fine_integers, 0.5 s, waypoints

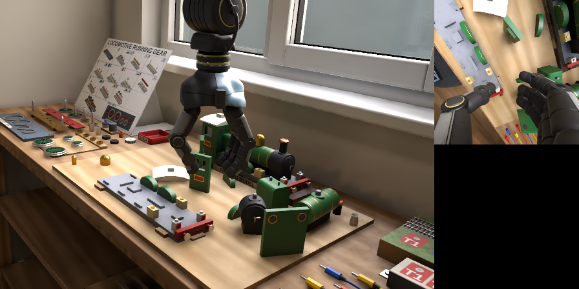R 623 -87 122, 5 0 -100, 97 -25 4, 45, tips 0 -35 176, 30 33 178, 0 33 178, -30 33 178. Camera 260 -745 397, 47 83 -30, 88 -47 7
62312,-8744,12168,24588,19116,596,4538,0,-3518,17581,3034,3319,17809,0,3350,17821,-3034,3298,17813

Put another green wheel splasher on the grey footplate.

69097,-1555,13168,30457,7034,1025,5745,0,-4145,17604,3034,3946,17824,0,3919,17852,-3034,3959,17827
